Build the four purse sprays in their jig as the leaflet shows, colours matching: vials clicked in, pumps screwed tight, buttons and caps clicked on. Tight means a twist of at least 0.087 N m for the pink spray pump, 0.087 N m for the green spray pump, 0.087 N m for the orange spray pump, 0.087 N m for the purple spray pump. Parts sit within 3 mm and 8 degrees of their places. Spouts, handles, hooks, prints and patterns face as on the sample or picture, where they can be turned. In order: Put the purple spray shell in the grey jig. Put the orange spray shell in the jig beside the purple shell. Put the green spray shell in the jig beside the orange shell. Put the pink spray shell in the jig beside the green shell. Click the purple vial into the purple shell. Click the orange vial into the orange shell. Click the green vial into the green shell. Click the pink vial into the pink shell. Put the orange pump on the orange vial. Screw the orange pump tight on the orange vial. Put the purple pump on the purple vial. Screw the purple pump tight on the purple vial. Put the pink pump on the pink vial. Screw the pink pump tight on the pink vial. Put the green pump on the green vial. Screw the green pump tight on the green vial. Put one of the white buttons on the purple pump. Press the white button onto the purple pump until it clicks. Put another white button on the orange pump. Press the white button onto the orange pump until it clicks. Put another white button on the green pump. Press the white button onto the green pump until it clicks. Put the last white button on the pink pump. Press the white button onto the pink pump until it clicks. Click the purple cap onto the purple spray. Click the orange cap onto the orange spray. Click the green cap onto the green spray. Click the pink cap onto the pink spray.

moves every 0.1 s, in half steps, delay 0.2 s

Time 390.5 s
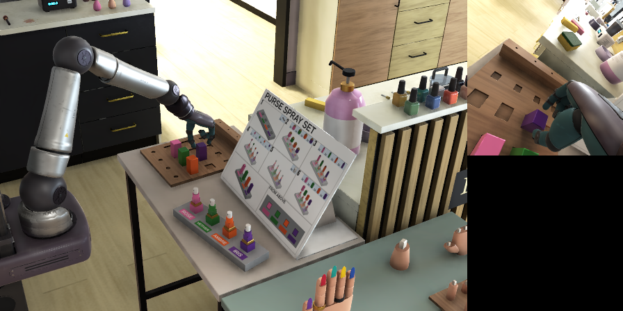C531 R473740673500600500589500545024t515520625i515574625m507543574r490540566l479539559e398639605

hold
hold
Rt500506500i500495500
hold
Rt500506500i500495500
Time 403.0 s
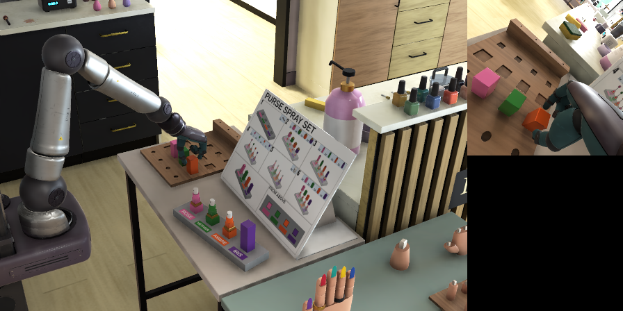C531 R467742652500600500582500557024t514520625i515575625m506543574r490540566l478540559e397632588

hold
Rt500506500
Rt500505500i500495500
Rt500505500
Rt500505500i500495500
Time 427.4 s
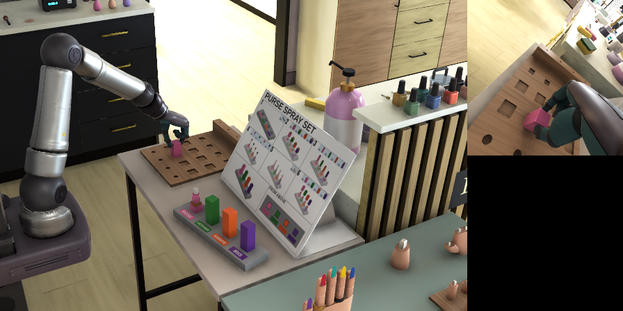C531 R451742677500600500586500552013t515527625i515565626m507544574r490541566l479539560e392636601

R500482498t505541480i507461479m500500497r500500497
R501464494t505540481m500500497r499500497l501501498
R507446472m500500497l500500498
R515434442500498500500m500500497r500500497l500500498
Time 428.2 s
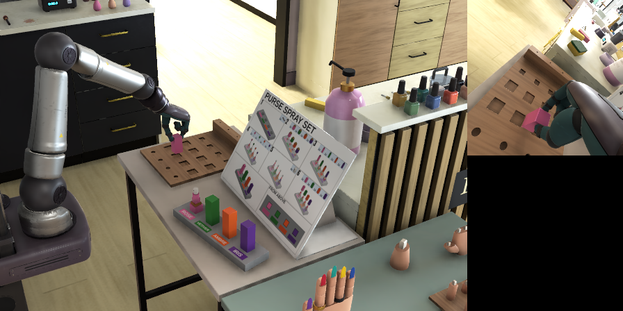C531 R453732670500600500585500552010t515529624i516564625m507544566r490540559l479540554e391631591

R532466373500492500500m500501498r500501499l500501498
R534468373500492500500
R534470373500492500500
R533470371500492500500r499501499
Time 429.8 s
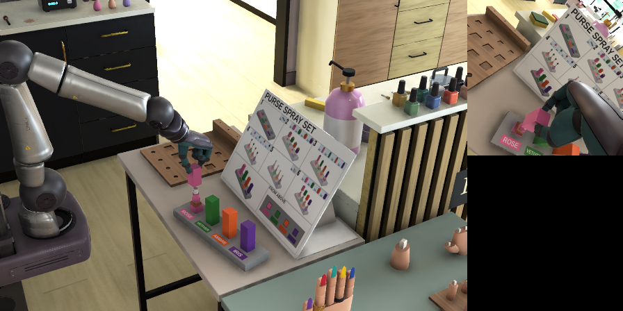C531 R473715596500600500577500564011t515529624i516564625m507545563r489543556l478542551e375627563

hold
hold
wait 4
R500514500500502500500
R500530500500506502500
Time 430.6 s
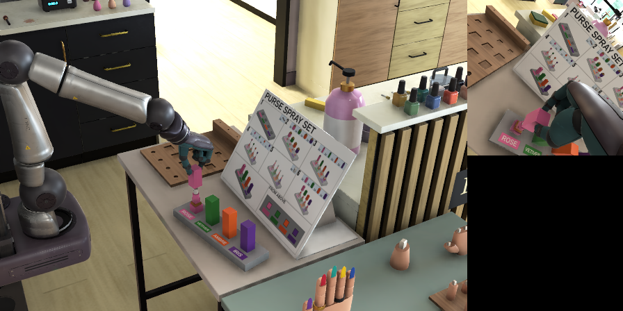C531 R473715595500600500577500564011t515529624i516564625m507545563r489543556l478542551e376627563

R500548500
R500558500
R500558498
R500552498
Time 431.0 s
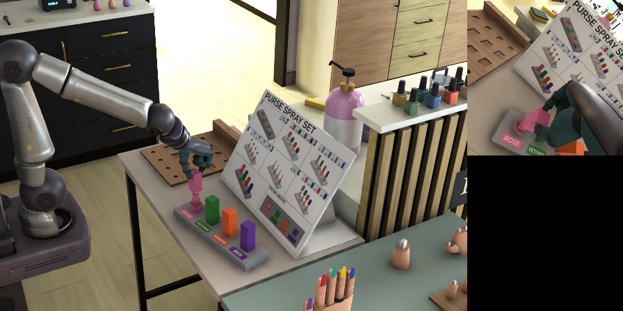C531 R474720596499600500578501563011t515529624i516564625m507545563r489543556l478542551e378627564

R500542498
R500534498
R497528496
R497524496
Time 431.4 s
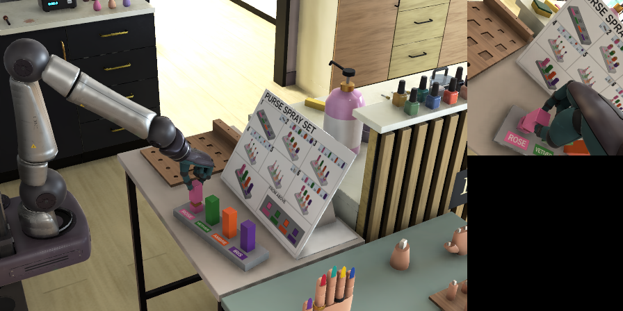C531 R474729596499600500578501562011t515529624i516564625m507545563r489543556l478542551e383627566

R495524495t506540481
R495528495500500500500
R495530495
R495532497
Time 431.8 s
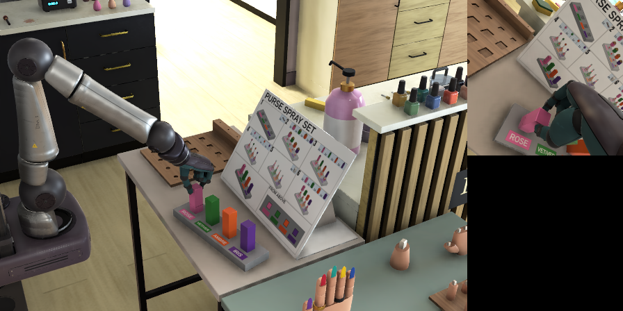C531 R474731595500600501578500562010t515529624i516564625m507545563r489543556l478542551e385627567

hold
hold
R498520498
R498512500
R498502502
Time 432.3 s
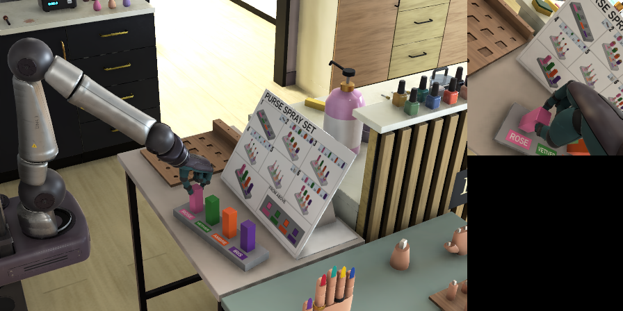C531 R474732595501600501578499562010t515531623i516566625m507545563r489543556l478542551e385627567

R500496502
R500494502
hold
hold
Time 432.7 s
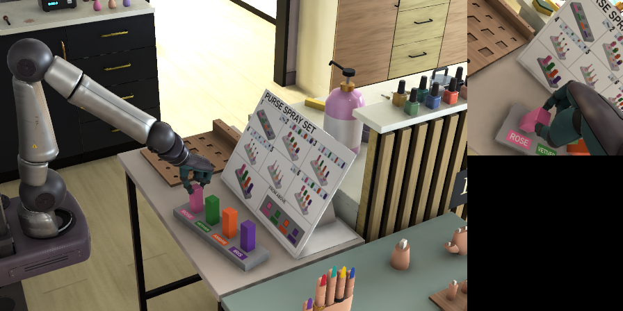C531 R473731595500600501578500562010t515530624i516566625m507545563r489543556l478542551e385627567

hold
hold
hold
hold
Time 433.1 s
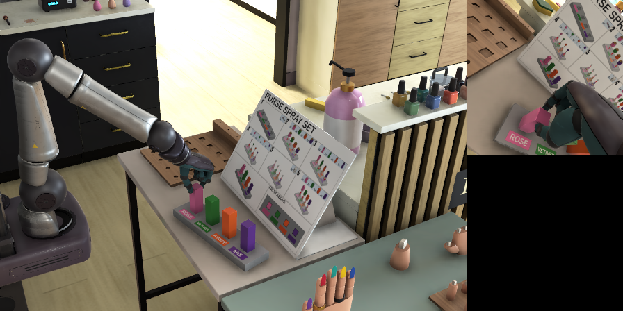C531 R474731596499600500578501562010t515530624i516566625m507545563r489543556l478542551e384627567

Rt504537482i507460480
Re498500513
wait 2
Re497502517
hold
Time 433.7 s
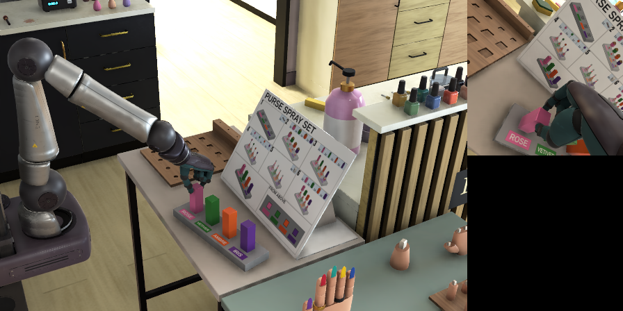C531 R474731596499600500578500562010t515530624i515566625m507545563r489543556l478542551e384627568

Rt505536483i507461481e498502523
hold
Re497502527
Re498502529
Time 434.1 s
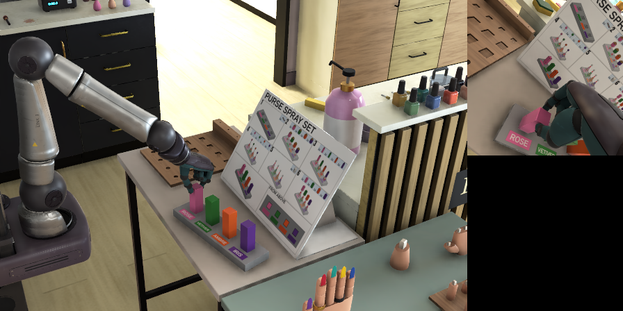C531 R474731596499600500578501562010t514530624i515566625m507545563r489543556l478542551e384627570

Re497504535
Re497504537
Re496506544
Re498510553
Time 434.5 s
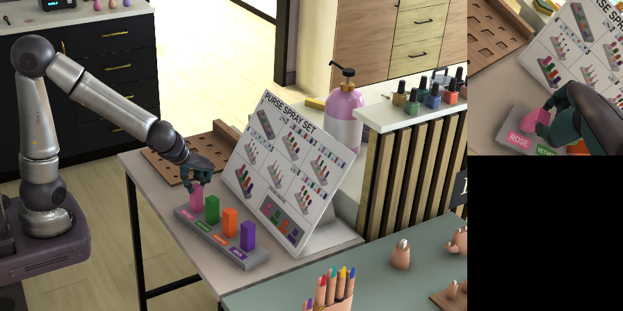C531 R474731596499600500578501562010t514530624i515566625m507545563r489543556l478542551e384627575

Re498514564
Re498518574
Re500524584
Re502530593
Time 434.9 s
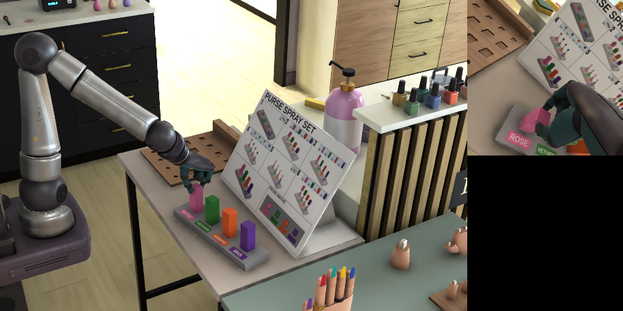C531 R474731596499600500578501562010t514530624i515566625m507545563r489543556l478542551e383629583

Re504538599
Re506546603
Re511554604
R500500498t503523492i504475491e512554591
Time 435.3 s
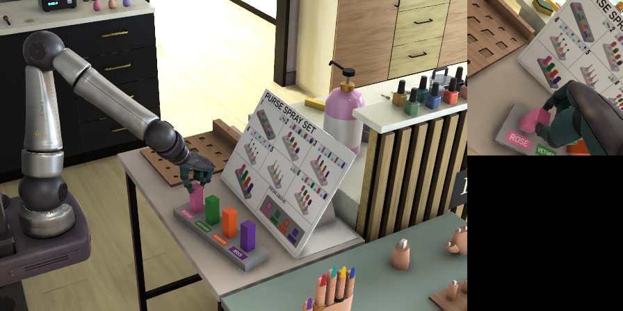C531 R474731596499600500578501562010t514530624i515566625m507545563r489543556l478542551e383633598

R500502498t501504499i501495499e510538561
Rt500498500i500502500e506520531
R499498496t500497500i499504500
R499490496t500492500i499507500m500500502r500499501l500499501
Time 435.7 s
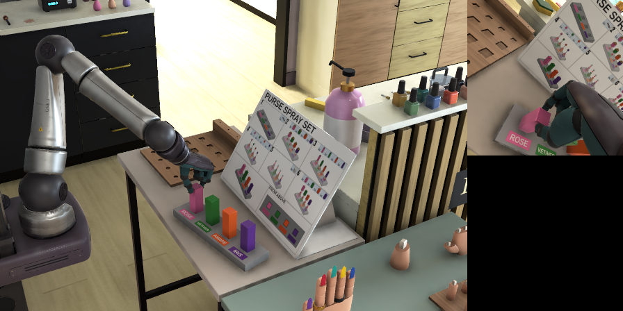C531 R474731596499600500578501562011t514529624i516566626m507545563r489543556l478542551e385641613

R500474498t501481500i500517499m500499506r501497503
R495454497t501485500i500512499r500498506l501498505
R487430495t500492500i500506500m499500506r500499504l501499504e459496498
R469414488m499500506r500500503e443500501
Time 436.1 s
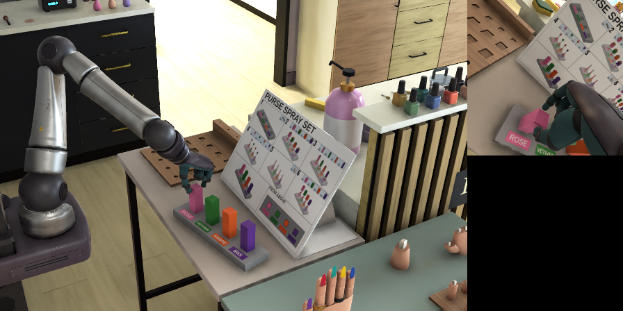C531 R474730596499600500578501562025t515520624i515575626m507544565r490541557l478541551e385642614

R445412480r500500502l500500502e426508509
R421422473r500500502e420518516
R408436469m500500501r500500502l500500502e421526524
R411450471r500500502
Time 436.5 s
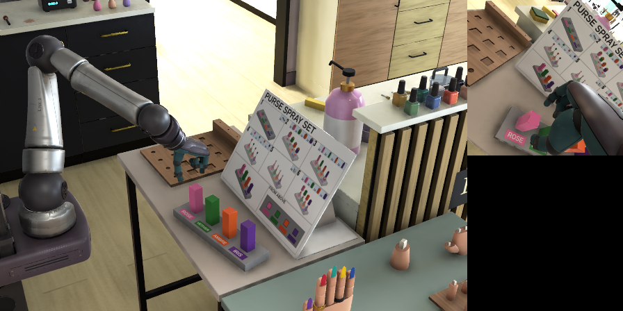C531 R470717594499600500578500562036t515512624i515582626m506544573r490540562l478540556e376642614

R428464476r500500502l501500502
R449476482r500500502
R471488487
Rl500500501
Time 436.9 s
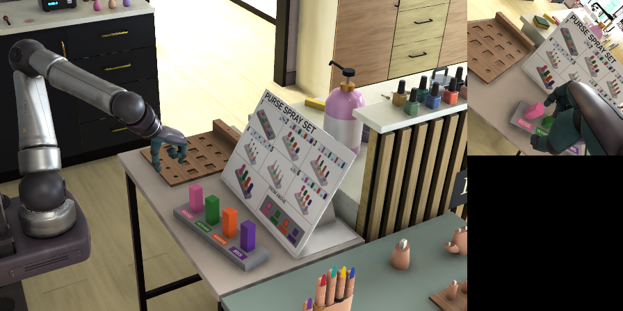C531 R456708590500600500578500562036t515512624i515582626m506544574r490540565l478540558e364646618

hold
hold
hold
hold
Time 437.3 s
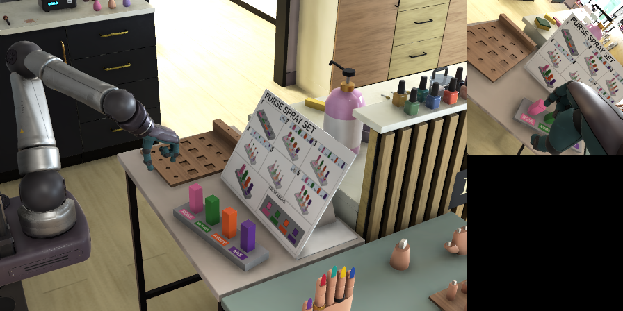C531 R452707589499600500578500562036t515512624i515582626m506544574r490540566l479539559e362648619

hold
R502500498
hold
hold
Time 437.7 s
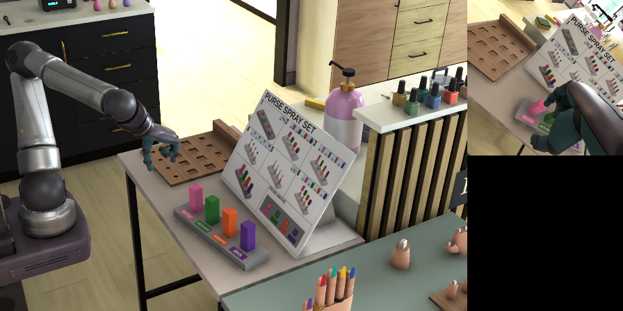C531 R452707589499600500578501562036t515512624i515582626m506544574r490540566l479539559e362648619

hold
hold
hold
hold
